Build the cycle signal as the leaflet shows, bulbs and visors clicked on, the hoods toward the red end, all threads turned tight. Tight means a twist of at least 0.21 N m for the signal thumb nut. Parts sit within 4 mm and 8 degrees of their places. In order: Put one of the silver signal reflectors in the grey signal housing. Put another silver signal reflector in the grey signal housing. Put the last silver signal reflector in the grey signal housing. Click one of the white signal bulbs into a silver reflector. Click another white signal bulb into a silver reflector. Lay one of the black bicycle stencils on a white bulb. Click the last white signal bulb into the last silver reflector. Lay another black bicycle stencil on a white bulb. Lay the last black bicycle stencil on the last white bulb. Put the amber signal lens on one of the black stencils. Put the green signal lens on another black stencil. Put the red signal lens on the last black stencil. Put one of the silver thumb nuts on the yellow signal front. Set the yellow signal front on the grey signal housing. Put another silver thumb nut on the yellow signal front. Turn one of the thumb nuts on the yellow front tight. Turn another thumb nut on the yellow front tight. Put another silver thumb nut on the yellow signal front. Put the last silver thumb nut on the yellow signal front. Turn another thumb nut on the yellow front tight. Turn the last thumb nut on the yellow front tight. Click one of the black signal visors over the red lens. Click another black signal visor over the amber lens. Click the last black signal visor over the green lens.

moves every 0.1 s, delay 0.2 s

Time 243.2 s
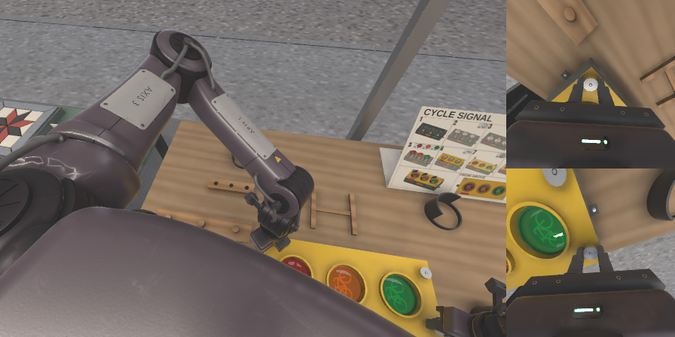C558 R606661238500600500579500439025e616550177 L511661289500600500593500538025e468555337

R498499500500552501500 L498499500500551500500e511485497
R498499500500552501500 L499499500500551500500
R498498500500552500500 L499499500500551500500
R498498500500553500500 L499499500500551500500e514483495
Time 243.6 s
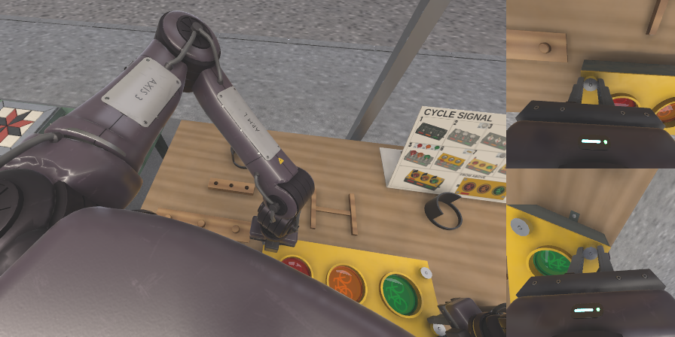C558 R606660238500600500511500401025e615550177 L510660289500600500592500461025e472548336

R498498500500553500500 L499499500500551500500
R498498500500552501500 L498499500500551500500e505495498
R498498501500552501500 L498499500500551500500
R498498501500553500500 L498499500500551500500e500501500
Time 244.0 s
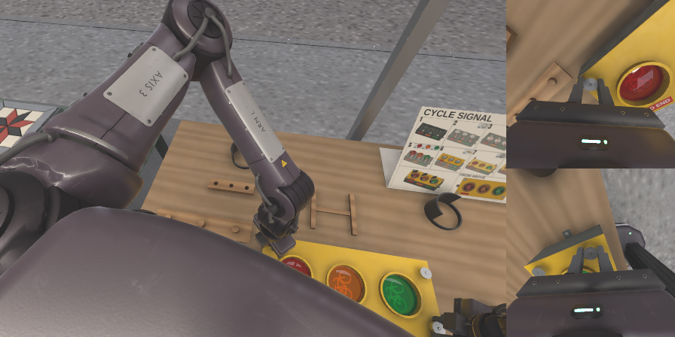C558 R605661238500600500436500423025e615550177 L510661290500600500537500407025e476543335

R498498501500552500500 L499499500500551500500
R498498501500552500500 L499499500500551500500e500502500
R498498501500552501500 L499499500500550500500
R498498501500548501500 L499499500500547500500e500502500
